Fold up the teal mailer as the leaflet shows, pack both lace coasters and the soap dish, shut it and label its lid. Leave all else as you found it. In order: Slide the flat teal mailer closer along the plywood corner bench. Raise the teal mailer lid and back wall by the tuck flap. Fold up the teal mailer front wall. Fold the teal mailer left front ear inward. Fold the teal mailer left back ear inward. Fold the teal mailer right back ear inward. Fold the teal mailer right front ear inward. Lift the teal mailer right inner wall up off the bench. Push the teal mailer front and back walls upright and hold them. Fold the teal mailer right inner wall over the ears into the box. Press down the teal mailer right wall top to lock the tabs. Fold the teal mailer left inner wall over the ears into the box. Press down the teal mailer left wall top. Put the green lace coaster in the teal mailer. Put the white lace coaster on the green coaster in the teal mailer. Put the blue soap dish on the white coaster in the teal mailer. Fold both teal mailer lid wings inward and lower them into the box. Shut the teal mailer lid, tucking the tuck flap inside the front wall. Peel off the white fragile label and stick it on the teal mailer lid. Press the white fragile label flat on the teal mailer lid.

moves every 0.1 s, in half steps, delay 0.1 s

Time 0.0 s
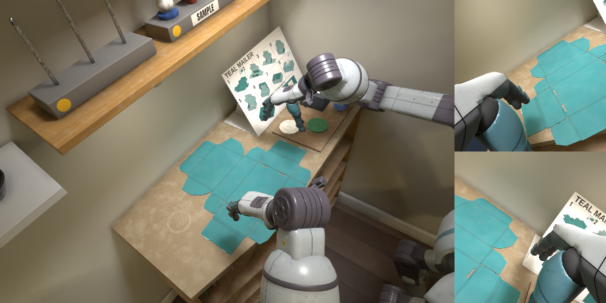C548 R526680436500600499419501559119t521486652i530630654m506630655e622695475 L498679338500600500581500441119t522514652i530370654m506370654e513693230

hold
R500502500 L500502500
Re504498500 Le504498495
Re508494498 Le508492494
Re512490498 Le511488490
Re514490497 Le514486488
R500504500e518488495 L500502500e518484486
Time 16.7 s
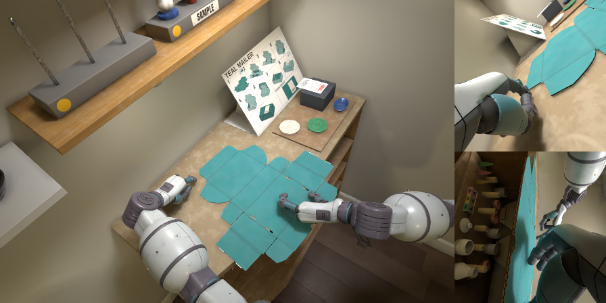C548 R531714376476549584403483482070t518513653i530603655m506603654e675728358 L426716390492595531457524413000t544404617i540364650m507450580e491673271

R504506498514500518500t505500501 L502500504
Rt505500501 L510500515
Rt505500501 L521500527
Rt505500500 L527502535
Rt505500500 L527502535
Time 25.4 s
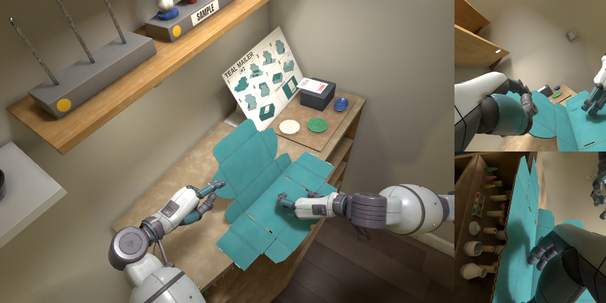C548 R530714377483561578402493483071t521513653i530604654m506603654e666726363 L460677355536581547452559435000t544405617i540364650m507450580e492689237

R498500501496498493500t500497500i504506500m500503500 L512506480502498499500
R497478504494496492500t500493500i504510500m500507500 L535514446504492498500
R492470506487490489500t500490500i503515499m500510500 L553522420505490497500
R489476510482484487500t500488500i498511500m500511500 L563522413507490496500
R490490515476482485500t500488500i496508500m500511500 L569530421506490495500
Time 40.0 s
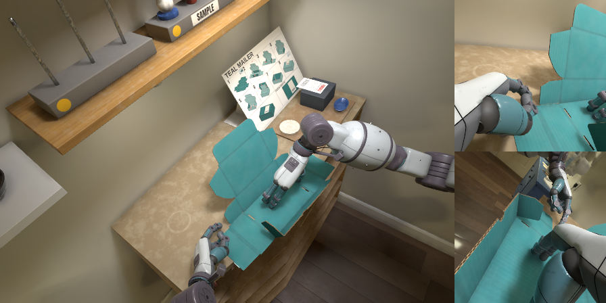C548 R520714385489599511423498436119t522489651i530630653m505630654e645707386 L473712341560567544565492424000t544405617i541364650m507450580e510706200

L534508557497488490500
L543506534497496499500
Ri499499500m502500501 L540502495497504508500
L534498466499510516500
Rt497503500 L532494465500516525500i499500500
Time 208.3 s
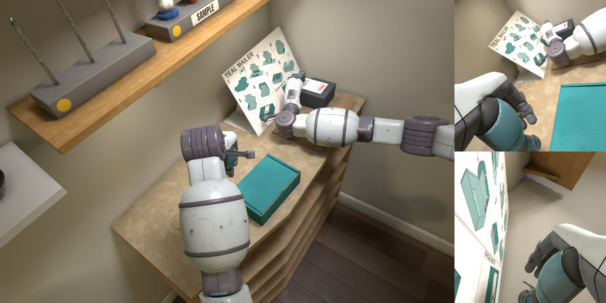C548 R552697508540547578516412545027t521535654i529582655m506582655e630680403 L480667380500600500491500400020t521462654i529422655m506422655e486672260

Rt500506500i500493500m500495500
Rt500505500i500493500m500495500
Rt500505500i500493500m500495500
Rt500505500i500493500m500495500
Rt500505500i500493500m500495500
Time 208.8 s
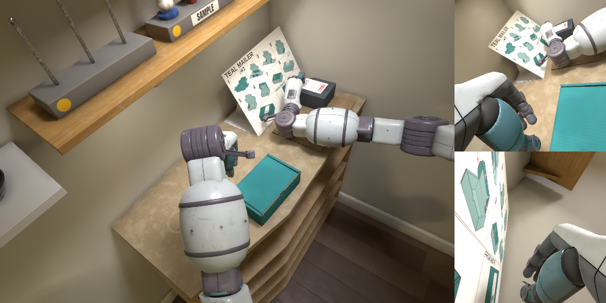C548 R552696508540547578516412545010t522543654i529572655m506575655e630680403 L480667380500600500491500400020t521462654i529422655m506422655e486672260

Rt500506500i500493500m500495500
Rt500506500i500494500m500495500
Rt500506499i500497499m500495499
Rt500501499m500494500
Rt500505498i500492497m500499499
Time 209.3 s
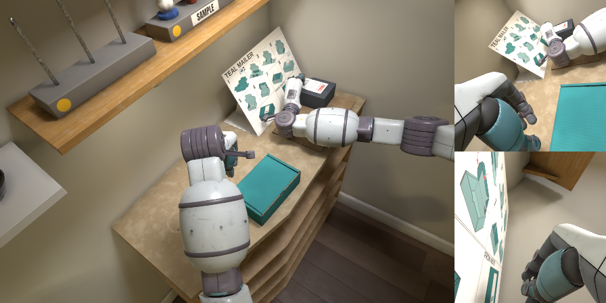C548 R552696508540547579516412545000t522546654i529566656m506567654e630680403 L480667380500600500491500400020t521462654i529422655m506422655e486672260

Rt500510497i500492497m500500499
Rt501516496i500492498m500500499
hold
Ri500492497
Rt500511496i499489496
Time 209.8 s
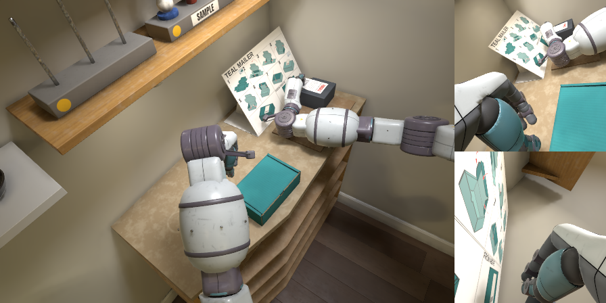C548 R552696508540547579516412544000t522550654i530567656m506566654e630680403 L480667380500600500491500400020t521462654i529422655m506422655e486672260

Rm500499499
Rt500509497i499488496
hold
R500494500
R502482499
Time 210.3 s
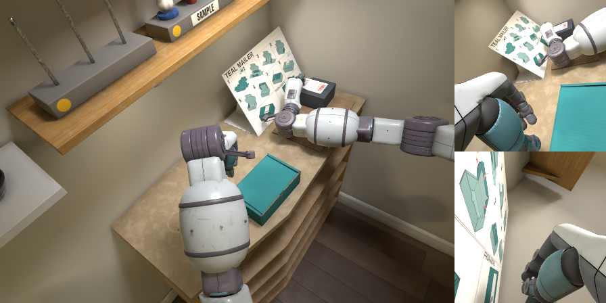C548 R553696508540547579516412544000t522549653i530566656m506566653e630679403 L480667380500600500491500400020t521462654i529422655m506422655e486672260

R504468495
R508458494e522484516
R509452491
R509448491
R509446495
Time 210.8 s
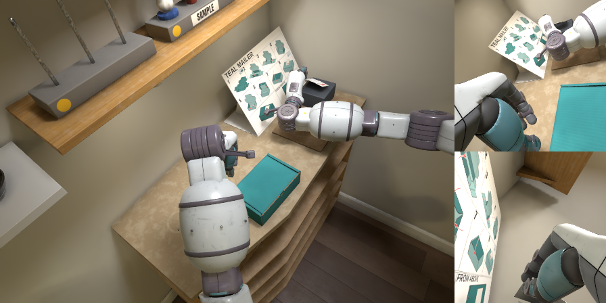C548 R554685506540547579516412545000t521549653i530565655m506568654e636676406 L480667380500600500491500400020t521462654i529422655m506422655e486672260

R504440498
R500452500t501510497i500491497m500496499
R500478500
R500498500
hold
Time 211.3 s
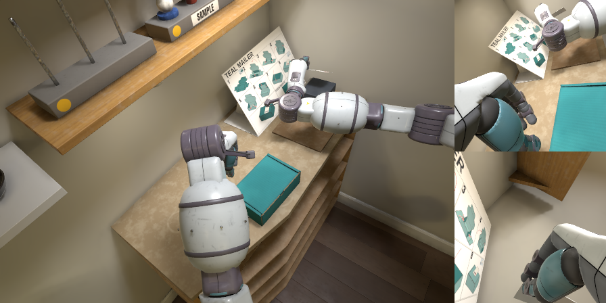C548 R555675506540547578516412545000t521549654i531564655m506567654e637673408 L480667380500600500491500400020t521462654i529422655m506422655e486672260

hold
R488496472497486504500e531502507
R477490447496470509500e561508509
R474488437494464510500e569512507
R475486439492464511500e564508505
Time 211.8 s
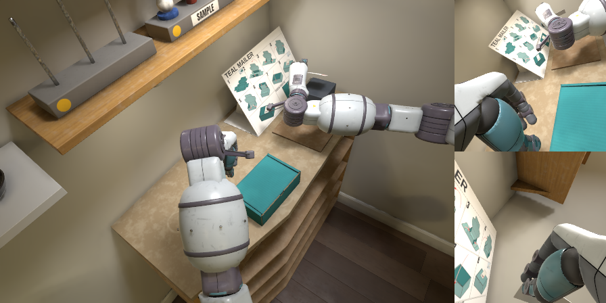C548 R550674497524551583512414550000t521549654i531564655m506567654e647675410 L480666380500600500491500400020t521462654i529422655m506422655e486672260

R472490438492464511500e561508504
R471490441494464510500e556504504
R470494439495462507500
R470490439494462505500
R469492437494462505500
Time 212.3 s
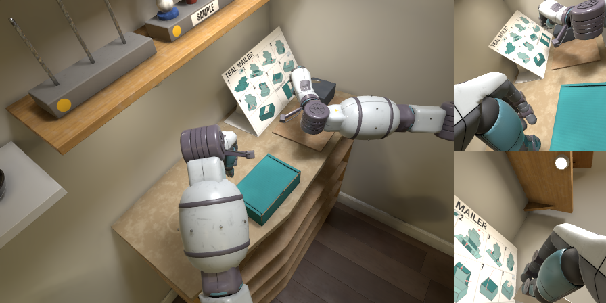C548 R541672480491557582500418557000t521549654i531564655m506567654e662676411 L480667380500600500491500400020t521462654i529422655m506422655e486672260

R469492437494462505500e547492503
R468496438496462505500t502510496i499492497m500496497e545488504
R468496438495462503500e543490505
R468498438495460503500e540490504
R467496436496460502500e538488503
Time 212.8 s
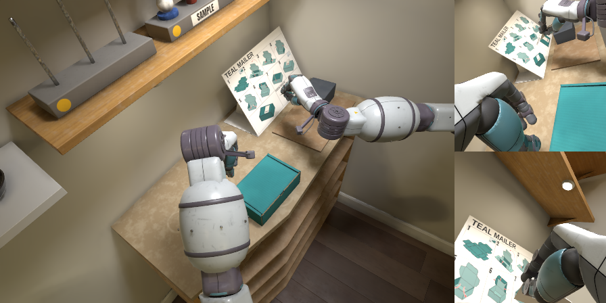C548 R531670462462559571482420557000t521549653i530564655m506566653e673674412 L480667380500600500491500400020t521462654i529422655m506422655e486672260

R467496436497460499500e533484503
R465498437497460499500e530484505
R468498440498460501500e527484504
R468500440498460501500e527484504
R472500442498460501500
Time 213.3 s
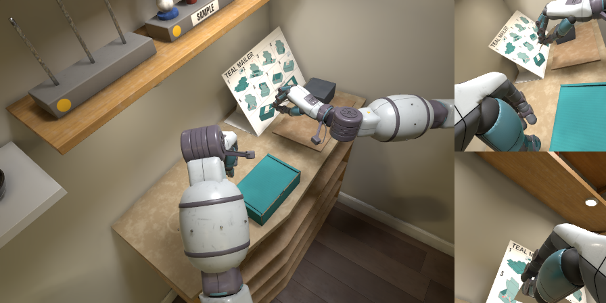C548 R521670445440560552463421548000t521549653i530564655m506566653e680670413 L480667380500600500491500400020t521462654i529422655m506422655e486672260

R478502444498460501500
R480504445498460501500
R482504448498460501500
R483504450499460503500
R486506451499460503500e515486503
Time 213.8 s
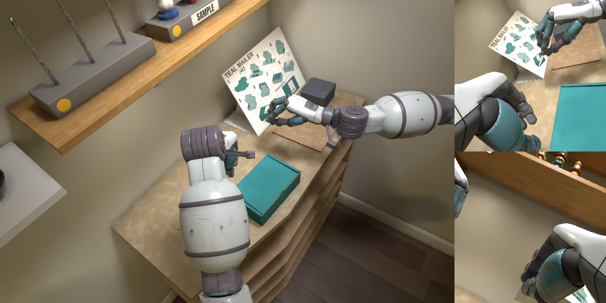C548 R515670429425560527449421533000t521549653i530564655m506566653e685667413 L480667380500600500491500400020t521462654i529422655m506422655e486672260

R489506454499460503500e511488503
R490506455500460504500e505494502
R493510456500460504500
R494510458499460503500
R496510462497460504500
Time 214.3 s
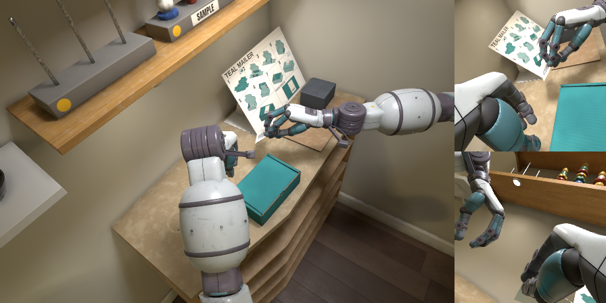C548 R513672415418557499443419512000t521549653i530564655m506566653e686666413 L480667380500600500491500400020t521462654i529422655m506422655e486672260

R498510462497460504500
R501512463498462505500
R503514467498462505500
R504516469497462504500
R505514470497460504500
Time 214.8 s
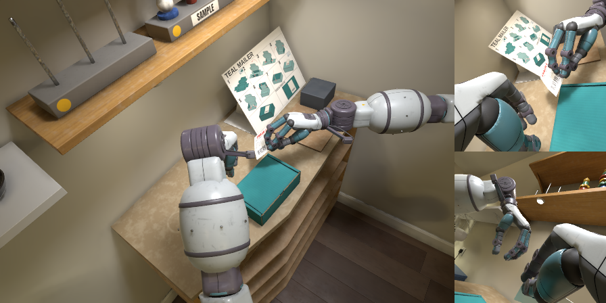C548 R513675404421553469446416493000t521549653i530564655m506566653e681669413 L480667380500600500491500400020t521462654i529422655m506422655e486672260

R508516471496460505500
R508518473496462505500 L504502503500502500500
R508518473496462505500 L524512517500508500500
R511516474496462505500 L544522533502516499500
R512518476496462505500 L554528539503520501500
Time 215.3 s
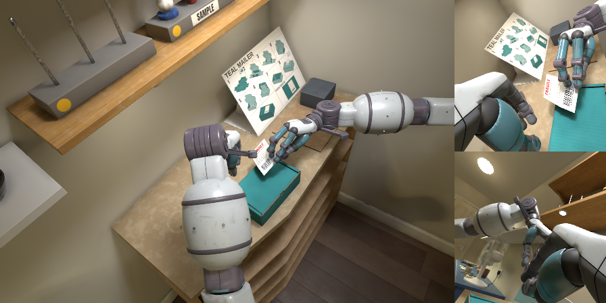C548 R517679394435548442455413478000t521549653i530564655m506566653e671672413 L485669384500600500485500401020t521462654i529422655m506422655e488673263

R513518477496462505500 L557526540504520500500
R512518476497460504500 L556526538504520498500
R510516477497464504500 L551524537502518499500
R506510486497478504500 L532514522502512499500
L511506508
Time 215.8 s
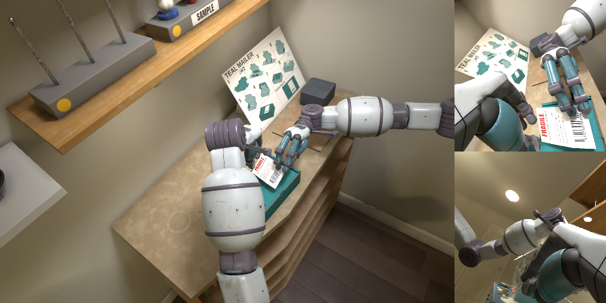C548 R521683388453543423468410469000t521549653i530564655m506566653e658674412 L498675393501600502469503405020t521462654i529422655m506422655e493676271

Rt503510498
hold
R499500498
hold
hold
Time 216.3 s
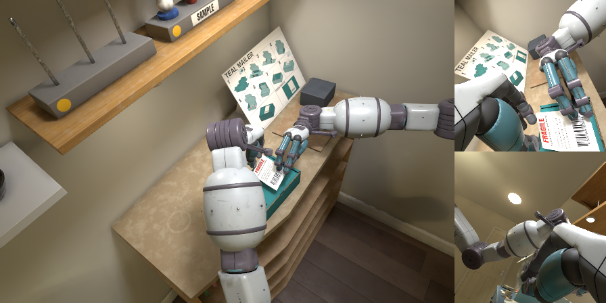C548 R521683387454543423468411469000t522549654i530564655m505566653e658674412 L498675393501600503468503405020t521462654i529422655m506422655e493677271

R499502498
hold
hold
hold
R501508506496500502500
R504514512493500504500
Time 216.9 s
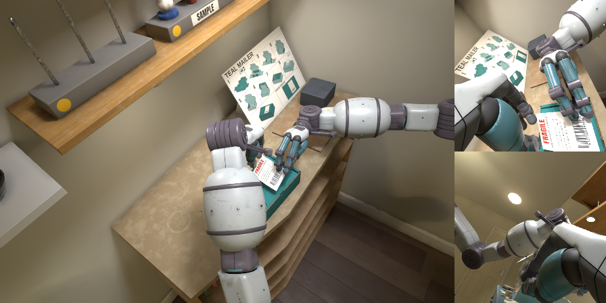C548 R520683387454543423468410469000t522549654i530564655m505566653e657675411 L498675393501600503468503405020t521462654i529422655m506422655e493677271

R504518512493500504500 L500500500
R503516510494502505500
R503510505
hold
hold
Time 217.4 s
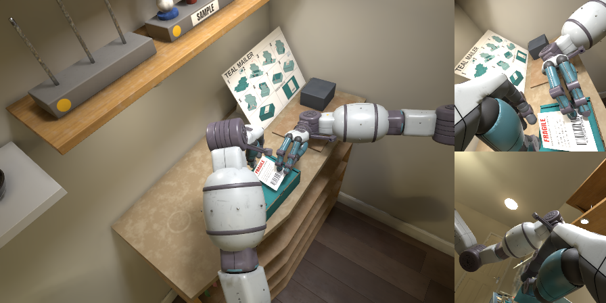C548 R521687390451537421471408474000t522549654i530564655m505566653e657678409 L498675393501600503468503405020t521462654i529422655m506422655e493677271

hold
R500502500t501507498i499494498m501497499
R500504500t500502499i500498499m500499499 L501504502
R500504500t500499500i500501500m500501500 L506528503
R500504500 L511552508
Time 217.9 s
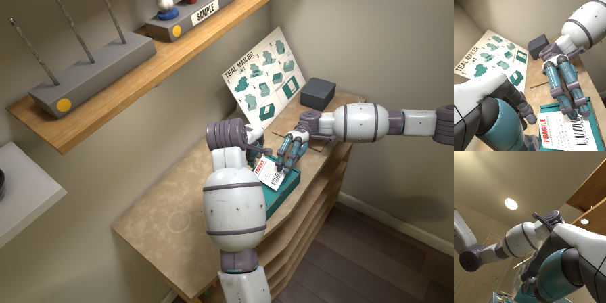C548 R521687390451537421471408474000t522549654i530565656m506567653e657678409 L498676394501600503469503405020t521462654i529422655m506422655e493678271

Rt500499500i500501500m500501500 L514564509
Rt500499500i500501500m500501500 L514562509
Rt500496500i500503500m500503500 L513558507
Rt500493500i500510501m500508501 L509548504
Rt500489499i500511499m500511501 L505536502
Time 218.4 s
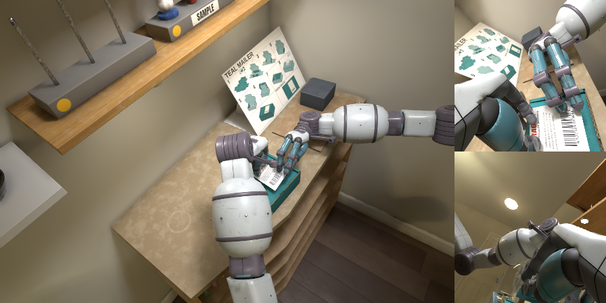C548 R521688390452537421471408474002t521546654i530567655m506569653e657678409 L502692396501600503469503405020t521462654i529422655m506422655e497686269

Rt500486499i500515500m500513501 L501526502
Rt500487499i500508499 L498514501
Rt500490499
Rm500500501 L498514501
Rt500498500
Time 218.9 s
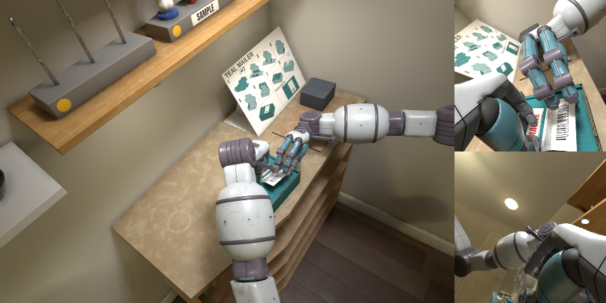C548 R521688389452537421471408474033t521529652i530581655m506583654e657678409 L502695396501600503469503405019t521462653i529422655m506422655e498686268

Rt501500500m500498500 Lt500501500
R500500504t501502501
Rt501503501 L498512501
Rt500504501 L498508501i501499500
Rt500504500 Lt501501500
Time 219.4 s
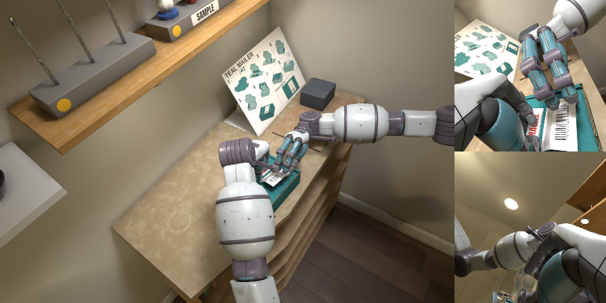C548 R521688390451537421471408474031t522530653i530581655m506582654e657678409 L502695396501600503468503405019t521462653i529422655m506422654e498686268

Rt500504500 L500506500
hold
Rt500502500
Rt499502500 Li499500500
Rt499501500 Lt501500501m499499500
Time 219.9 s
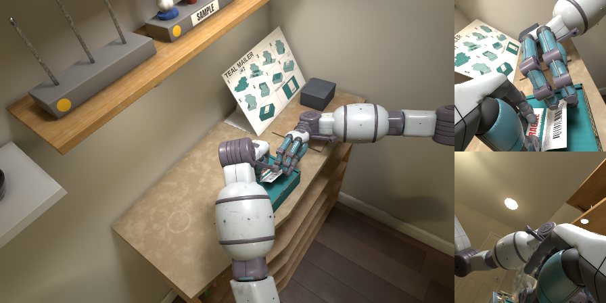C548 R521688390451538421471408474026t522535653i530581655m506582654e657678409 L502695396501600503468503405020t521463653i530422655m506422654e498686268

L497496499
L496480497
L486468487
L471470470t499500500
L460480458m501501500
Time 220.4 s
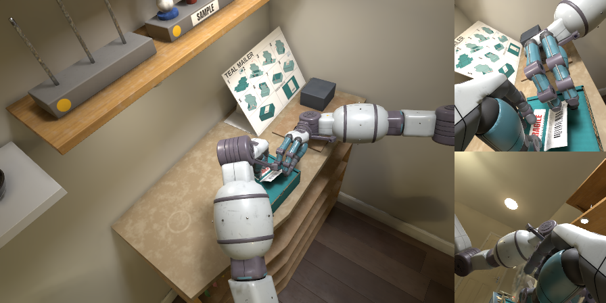C548 R521688390451537421471408474026t521536653i530581655m506582654e657678409 L500691394501600503469503405021t522463654i529422655m505421655e495684266

Rt500499500 L454486454
L464488465
L483494484
L499500498
hold
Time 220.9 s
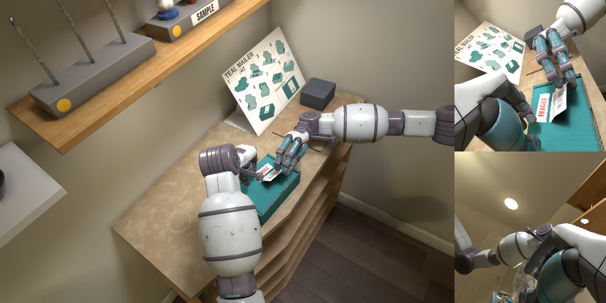C548 R521688390452538421471408474026t521535653i530581655m506582654e657678409 L492688385501600503469503405020t521462654i529422655m506422654e493683260

L500500500
hold
L499500498
hold
L502498499
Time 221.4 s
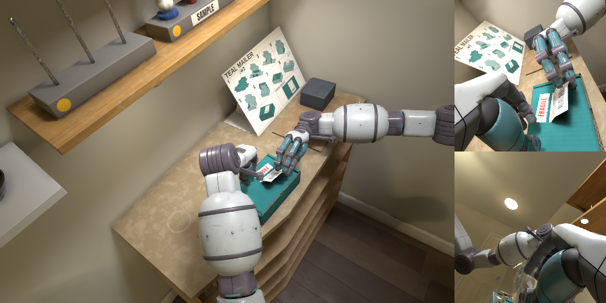C548 R521688390452538421471408474027t521535653i530581655m506582654e657678409 L492688385501600503469503405020t521462654i529422655m506422654e493683260

hold
L499500498
hold
Rt500499500 L499500498503498501500t500501500i500499500m500499500
L505498488512490501500t500504500i500496500m500495500
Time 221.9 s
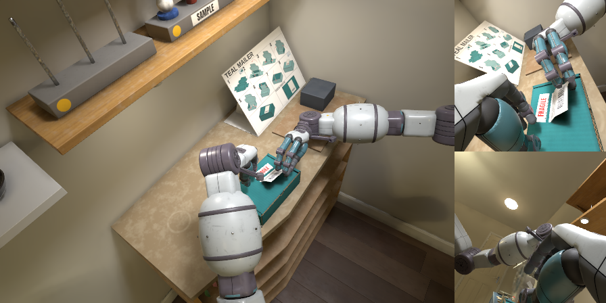C548 R521688390452537421471408474027t521535653i530581655m506582654e657678409 L492688385501600503469503405020t521462654i529422655m506422654e493683260

L508496476521480501500t500505500i500495500
L510496468524474503500
L513494468526474502500
Rt501501500 L512496471526474502500
L510498472526474502500
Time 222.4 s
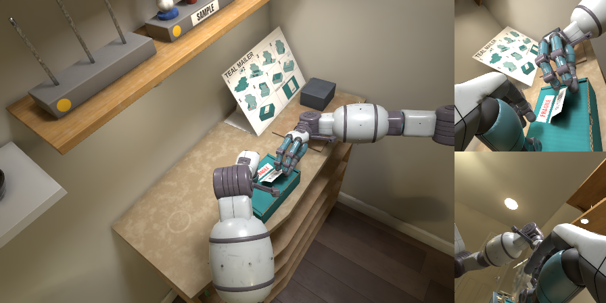C548 R521687390452538421471408474027t521534653i530581655m506582654e657678409 L494686379497597523488522403030t521467654i529417655m506417655e497695242

L513496473526474502500
L513496473526474502500
L513498473526474502500
L517500476526474502500
L519498481526472502500
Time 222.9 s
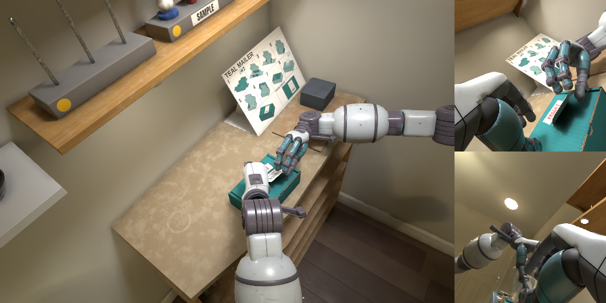C548 R521688390452538421471408474027t522535653i530581655m506582654e657678409 L497685372487589544511545411030t521467654i529417655m506417655e509709228

L522498486525472505500
Rt499500500 L528498490525474505500
L530498493526474502500
L533498498526472502500
L536498504525472505500
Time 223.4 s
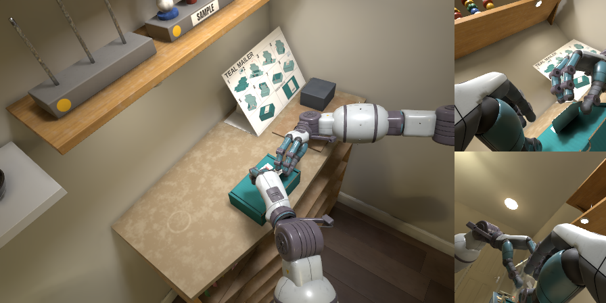C548 R521688390452538421471408474027t521535653i530581655m506582654e657678409 L503683370472576559530565430030t521467654i529417655m506417655e535728227

L539498509525472505500
L540500511524472503500e642548534
L538504516524472503500e626534529
L533510524522476504500e607524528
L517520532514486502500e551510521
